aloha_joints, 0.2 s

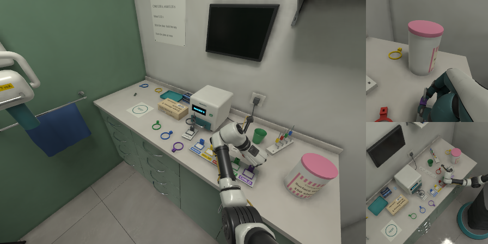R joints 31 -1 73 -49 -111 133, 488 -363 99, 31 -36 -88, -74 -68 1, 1, tips 17 35 123, 17 57 125, 7 45 63, -10 43 56, -22 41 51. Torso joints 456. Base. Camera 76 -5 669, 77 -2 -64, -3 -100 0
[0.533, -0.026, 1.268, -0.854, -1.934, 2.316, 0.01, 0.017, 0.035, 0.123, 0.017, 0.057, 0.125, 0.007, 0.045, 0.063, -0.010, 0.043, 0.056, -0.022, 0.041, 0.051, 0.456, 0.000, 0.000, 0.000]

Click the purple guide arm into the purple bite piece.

[0.536, -0.026, 1.268, -0.854, -1.935, 2.314, 0.00, 0.019, 0.064, 0.111, 0.021, 0.028, 0.111, 0.007, 0.045, 0.063, -0.010, 0.044, 0.055, -0.021, 0.041, 0.051, 0.455, 0.000, 0.000, 0.000]
